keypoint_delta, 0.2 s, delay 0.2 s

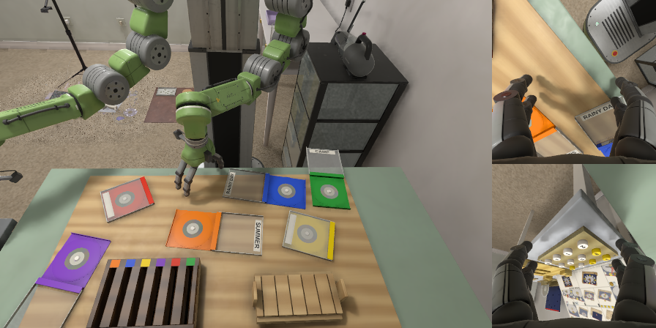R -686 607 328, -39 82 -42, 74 0 -68, 126, tips 18 -72 147, 18 72 147, -18 72 146, -18 -72 147. L -118 616 498, -3 100 3, 65 0 76, 126, tips 18 71 147, 18 -72 147, -18 -71 147, -18 71 147. Base. Camera 662, 3 75 67, 100 -4 0

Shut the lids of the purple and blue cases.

R500501499499500500499500500t500501500i500500500m500500500r500500500 L499500499501501500501501500t500500500i500500500m500501500r500500500 B507472555
